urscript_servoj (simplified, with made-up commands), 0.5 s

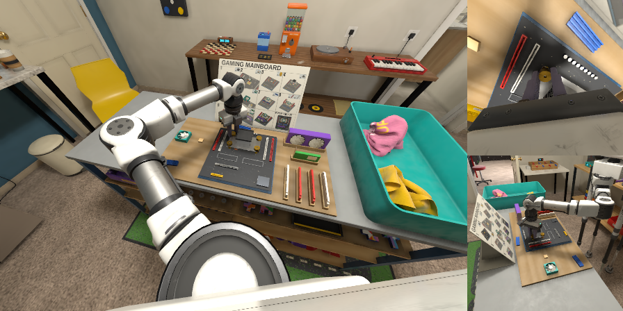R joints -41 97 90 95 83 89 101, 773 -65 885, 0 0 -100, 42 -91 0, 23. Torso joints 584. Base. Camera 246 -9 1370, 63 -7 -77, -11 -99 0
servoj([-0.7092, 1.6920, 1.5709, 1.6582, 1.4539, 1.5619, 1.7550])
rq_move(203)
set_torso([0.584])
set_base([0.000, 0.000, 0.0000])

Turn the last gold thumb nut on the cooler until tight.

servoj([-0.7104, 1.7026, 1.5811, 1.6590, 1.4460, 1.5508, 1.5004])
rq_move(168)
set_base([0.000, 0.000, 0.0001])
